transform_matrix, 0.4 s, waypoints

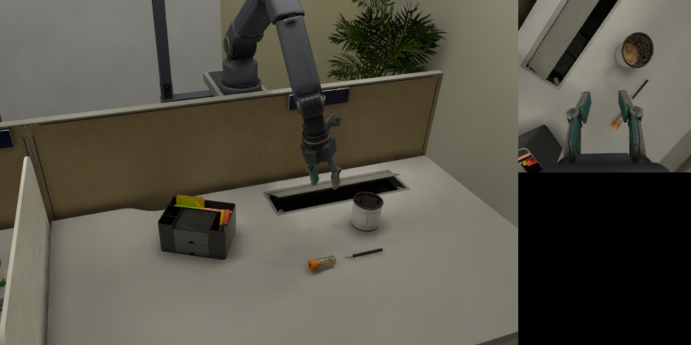R 556 87 155, -5 27 -96, 76 63 14, 46. Camera 1469 -409 812, -80 28 -53, 32 95 1
matrix: -0.643 0.764 -0.054 0.556 0.726 0.631 0.273 0.087 0.242 0.136 -0.961 0.155; gripper: 0.046

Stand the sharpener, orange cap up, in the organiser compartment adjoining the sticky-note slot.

matrix: -0.277 0.961 0.011 0.668 0.889 0.253 0.382 -0.006 0.364 0.115 -0.924 0.093
